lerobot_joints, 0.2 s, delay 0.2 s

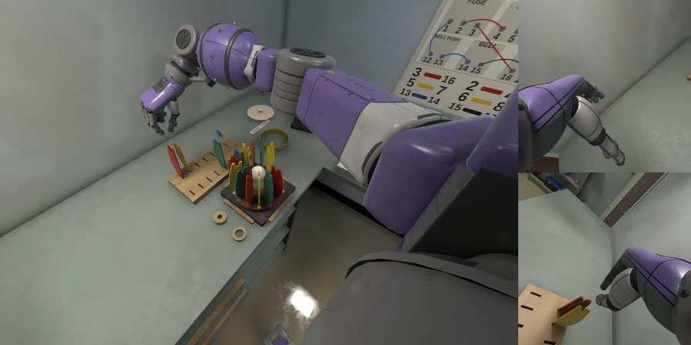R joints 99 30 -77 46 121 -73 -84, 624 -146 217, 15 14 -98, 1 99 14, 3, tips 15 34 124, 16 60 126, 6 44 74, -10 40 66. L joints 100 65 -46 119 76 -100 45, 448 271 412, 0 0 -100, -100 0 0, 96, tips 15 12 123, 21 -106 124, 4 -106 125, -13 -107 122. Torso joints 489. Base. Head -41 49. Camera 114 -50 557, 49 -42 -76, -65 -76 0
{"right_j1.pos": 98.9, "right_j2.pos": 30.2, "right_j3.pos": -77.0, "right_j4.pos": 46.4, "right_j5.pos": 121.4, "right_j6.pos": -72.6, "right_j7.pos": -83.6, "right_grip.pos": 3, "right_thumb_x.pos": 14.7, "right_thumb_y.pos": 33.7, "right_thumb_z.pos": 124.3, "right_index_x.pos": 15.6, "right_index_y.pos": 59.7, "right_index_z.pos": 125.6, "right_middle_x.pos": 6.0, "right_middle_y.pos": 43.6, "right_middle_z.pos": 74.2, "right_ring_x.pos": -9.8, "right_ring_y.pos": 40.0, "right_ring_z.pos": 65.6, "left_j1.pos": 100.4, "left_j2.pos": 65.4, "left_j3.pos": -45.6, "left_j4.pos": 118.7, "left_j5.pos": 75.9, "left_j6.pos": -100.0, "left_j7.pos": 45.1, "left_grip.pos": 100, "left_thumb_x.pos": 15.1, "left_thumb_y.pos": 12.0, "left_thumb_z.pos": 123.1, "left_index_x.pos": 21.1, "left_index_y.pos": -105.7, "left_index_z.pos": 124.2, "left_middle_x.pos": 4.0, "left_middle_y.pos": -106.2, "left_middle_z.pos": 125.3, "left_ring_x.pos": -12.5, "left_ring_y.pos": -106.9, "left_ring_z.pos": 121.5, "t1.pos": 488.7, "forward.pos": 0.0, "left.pos": 0.0, "turn_left.pos": 0.0, "pan.pos": -40.7, "tilt.pos": 49.4}

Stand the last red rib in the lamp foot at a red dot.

{"right_j1.pos": 96.5, "right_j2.pos": 20.3, "right_j3.pos": -75.2, "right_j4.pos": 28.3, "right_j5.pos": 121.2, "right_j6.pos": -77.3, "right_j7.pos": -97.0, "right_grip.pos": 3, "right_thumb_x.pos": 14.8, "right_thumb_y.pos": 33.6, "right_thumb_z.pos": 124.3, "right_index_x.pos": 15.3, "right_index_y.pos": 59.7, "right_index_z.pos": 125.6, "right_middle_x.pos": 6.1, "right_middle_y.pos": 43.7, "right_middle_z.pos": 74.8, "right_ring_x.pos": -9.9, "right_ring_y.pos": 40.6, "right_ring_z.pos": 65.4, "left_j1.pos": 100.4, "left_j2.pos": 65.4, "left_j3.pos": -45.6, "left_j4.pos": 118.7, "left_j5.pos": 75.9, "left_j6.pos": -99.9, "left_j7.pos": 45.1, "left_grip.pos": 100, "left_thumb_x.pos": 15.1, "left_thumb_y.pos": 12.0, "left_thumb_z.pos": 123.1, "left_index_x.pos": 21.1, "left_index_y.pos": -105.7, "left_index_z.pos": 124.2, "left_middle_x.pos": 4.0, "left_middle_y.pos": -106.2, "left_middle_z.pos": 125.3, "left_ring_x.pos": -12.5, "left_ring_y.pos": -106.9, "left_ring_z.pos": 121.5, "t1.pos": 488.7, "forward.pos": -0.1, "left.pos": -0.2, "turn_left.pos": 0.0, "pan.pos": -40.7, "tilt.pos": 49.4}
